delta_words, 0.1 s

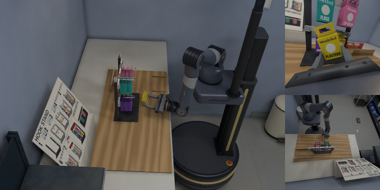R 54 1183 1340, -95 -1 31, 28 -45 85, 55. Base. Camera 1277, 2 65 76, 100 -3 0

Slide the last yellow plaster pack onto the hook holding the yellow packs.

R left 12 down 16 away 46 tipnear 12 ccw 12 tipleft 2 close 2 B500500500
